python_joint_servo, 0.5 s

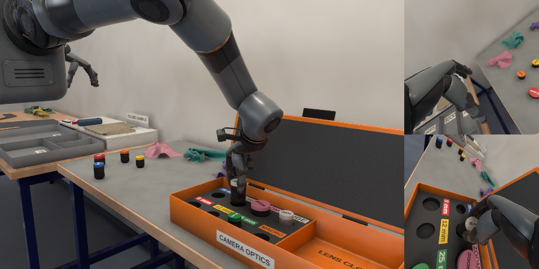R joints 17 97 -48 110 125 -33 -65, 436 -380 100, 1 0 -100, 52 86 0, 32, tips 17 21 123, 25 69 125, 6 70 125, -14 43 56. L joints -29 59 40 135 67 -78 15, 408 455 318, 1 1 -100, -100 1 -1, 96, tips 17 13 122, 29 -106 123, 6 -107 125, -18 -107 121. Torso joints 792. Camera -159 -885 397, 67 71 -21, 73 -68 0
right.servo_j([0.301, 1.689, -0.830, 1.928, 2.190, -0.585, -1.136])
right.gripper.move(0.032)
right.move_thumb(0.017, 0.021, 0.123)
right.move_index(0.025, 0.069, 0.125)
right.move_middle(0.006, 0.070, 0.125)
right.move_ring(-0.014, 0.043, 0.056)
left.servo_j([-0.507, 1.023, 0.704, 2.361, 1.176, -1.365, 0.258])
left.gripper.move(0.096)
left.move_thumb(0.017, 0.013, 0.122)
left.move_index(0.029, -0.106, 0.123)
left.move_middle(0.006, -0.107, 0.125)
left.move_ring(-0.018, -0.107, 0.121)
torso.move(0.792)

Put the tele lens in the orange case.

right.servo_j([0.295, 1.650, -0.843, 1.904, 2.160, -0.576, -1.138])
right.gripper.move(0.017)
right.move_thumb(0.018, 0.037, 0.120)
right.move_index(0.025, 0.061, 0.123)
right.move_middle(0.006, 0.062, 0.122)
right.move_ring(-0.013, 0.042, 0.056)
